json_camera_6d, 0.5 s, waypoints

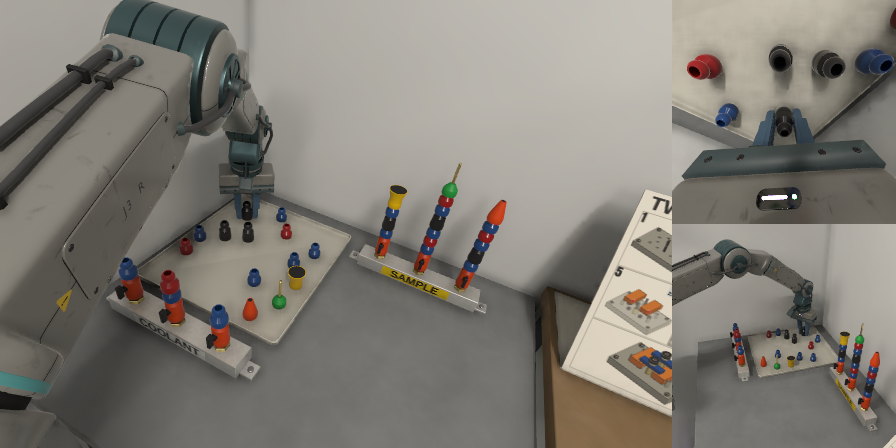R -204 -27 816, -16 72 67, -96 6 -29, 25. Base. Camera 1335, 14 -79 -60
{"arm": {"position": [-0.204, -0.027, 0.816], "rotation": [0.248, 0.687, -0.683, -0.956, 0.059, -0.288], "gripper": 0.025}, "base": [0.000, 0.000, 0.000]}

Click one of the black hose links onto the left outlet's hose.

{"arm": {"position": [-0.215, -0.045, 0.746], "rotation": [0.247, 0.688, -0.682, -0.956, 0.059, -0.288], "gripper": 0.000}, "base": [0.000, 0.000, 0.000]}
